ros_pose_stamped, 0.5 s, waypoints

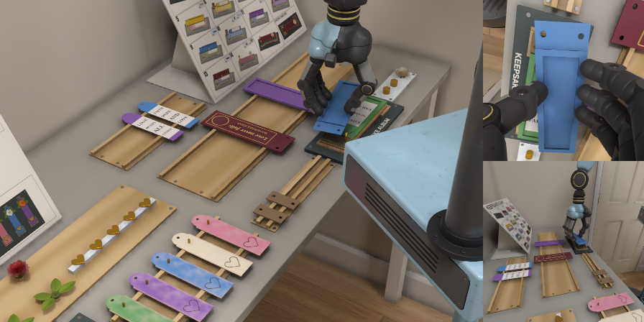R 496 46 83, -1 1 -100, 72 70 0, 33, tips 0 -30 176, 30 26 178, 0 26 178, -30 26 178. Camera -551 719 853, 73 -33 -60, -41 -91 -1
pose: {position: {x: 0.4958, y: 0.0458, z: 0.0831}, orientation: {x: -0.390, y: -0.921, z: -0.002, w: 0.004}}
gripper: {position: 0.0327}
thumb: {thumb_x: 0.0000, thumb_y: -0.0300, thumb_z: 0.1760}
index: {index_x: 0.0303, index_y: 0.0261, index_z: 0.1781}
middle: {middle_x: 0.0000, middle_y: 0.0260, middle_z: 0.1782}
ring: {ring_x: -0.0303, ring_y: 0.0260, ring_z: 0.1781}

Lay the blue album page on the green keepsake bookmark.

pose: {position: {x: 0.4938, y: 0.0144, z: 0.0765}, orientation: {x: -0.478, y: -0.878, z: 0.004, w: 0.004}}
gripper: {position: 0.0178}
thumb: {thumb_x: 0.0000, thumb_y: -0.0184, thumb_z: 0.1723}
index: {index_x: 0.0303, index_y: 0.0199, index_z: 0.1762}
middle: {middle_x: 0.0000, middle_y: 0.0207, middle_z: 0.1763}
ring: {ring_x: -0.0303, ring_y: 0.0206, ring_z: 0.1764}
